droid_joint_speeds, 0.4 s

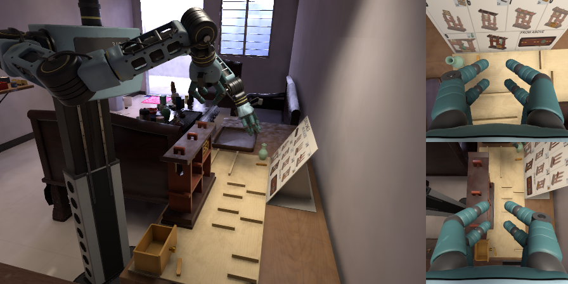R joints 79 3 -57 67 96 -94 37, 474 106 458, -26 53 -81, 90 43 -1, 22, tips 19 -19 131, 19 19 131, -19 19 131, -19 -19 131. L joints 64 102 -96 111 -123 35 -40, 408 527 219, 47 16 -87, 36 -93 2, 25, tips 19 21 131, 19 -21 131, -19 -21 131, -19 21 131. Torso joints 915. Base. Camera 945 -483 628, -56 73 -39, 78 62 3

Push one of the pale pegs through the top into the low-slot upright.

[0.00, 0.00, 0.00, 0.01, 0.00, 0.00, 0.00, 0.80, 0.000, 0.000, 0.000, 0.000, 0.000, 0.000, 0.000, 0.000, 0.000, 0.000, 0.000, 0.000, -0.33, -0.61, -0.28, -0.93, -0.92, -0.60, 1.14, 0.77, 0.000, 0.000, 0.000, 0.000, 0.000, 0.000, 0.000, 0.000, 0.000, 0.000, 0.000, 0.000, 0.000, 0.000, 0.000, 0.000]
